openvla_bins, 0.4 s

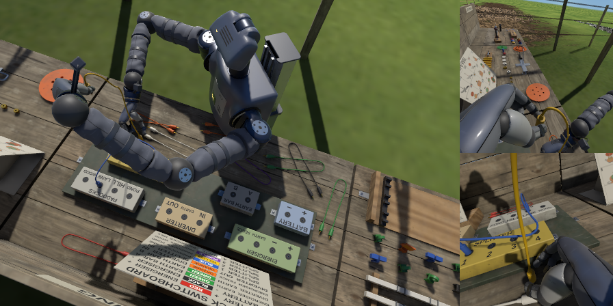R -380 -74 1152, 44 81 38, -76 56 -33, 17, tips 15 25 124, 15 69 125, 6 44 74, -10 40 66, -21 38 59. L -418 -191 806, 16 -25 96, 94 34 -7, 3, tips 16 -34 124, 16 -59 126, 7 -45 63, -10 -43 56, -22 -42 50. Base. Camera 1081, 9 -43 -90

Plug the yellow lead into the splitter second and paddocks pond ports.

130 132 129 128 128 128 33 128 132 128 128 126 128 128 128 128 128 128 128 128 128 128 128 128 128 128 128 128 1 128 128 128 128 128 128 128 128 128 128 128 128 128 128 128 128 128 128
